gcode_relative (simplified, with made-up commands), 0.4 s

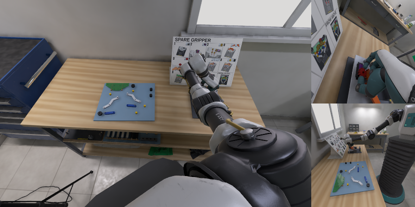R 380 -624 856, -3 -2 -100, -76 -65 4, 13, tips 18 27 107, 18 65 108, 7 45 62, -10 43 56, -22 42 51. Base. Head -31 53. Camera 60 -44 1493, 51 -31 -80, -52 -85 0

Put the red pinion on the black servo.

G91 G1 X-0.8 Y-0.3 Z11.7 A0.0 B0.0 C0.0 S5.4
M100 (thumb) -0.2 6.7 -2.5
M100 (index) -0.1 -6.1 -2.8
M100 (middle) 0.0 -2.0 10.1
M100 (ring) 0.3 -2.5 8.5
M100 (little) 0.6 -3.0 6.9
